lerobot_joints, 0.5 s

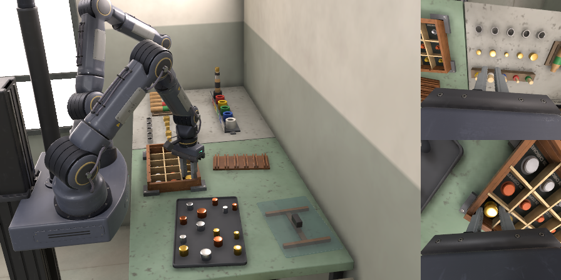R joints -40 60 1 95 -25 40 16, 382 98 39, 0 0 -100, -71 70 0, 32. L joints 43 11 0 97 -17 58 -36, 324 518 185, 0 0 -100, 0 100 0, 14. Torso joints 577. Base. Camera 291 -1314 840, 11 90 -43, 99 -13 -3
{"right_j1.pos": -40.2, "right_j2.pos": 60.2, "right_j3.pos": 0.7, "right_j4.pos": 95.4, "right_j5.pos": -24.6, "right_j6.pos": 40.5, "right_j7.pos": 16.5, "right_grip.pos": 29, "left_j1.pos": 43.3, "left_j2.pos": 11.3, "left_j3.pos": -0.4, "left_j4.pos": 97.4, "left_j5.pos": -17.0, "left_j6.pos": 58.2, "left_j7.pos": -36.3, "left_grip.pos": 13, "t1.pos": 576.7, "forward.pos": 0.0, "left.pos": 0.0, "turn_left.pos": 0.0}

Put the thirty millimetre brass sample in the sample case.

{"right_j1.pos": -40.5, "right_j2.pos": 55.8, "right_j3.pos": 1.8, "right_j4.pos": 95.4, "right_j5.pos": -23.4, "right_j6.pos": 44.9, "right_j7.pos": 15.6, "right_grip.pos": 29, "left_j1.pos": 43.3, "left_j2.pos": 11.3, "left_j3.pos": -0.4, "left_j4.pos": 97.4, "left_j5.pos": -17.0, "left_j6.pos": 58.2, "left_j7.pos": -36.3, "left_grip.pos": 13, "t1.pos": 576.7, "forward.pos": -0.1, "left.pos": 0.1, "turn_left.pos": 0.0}
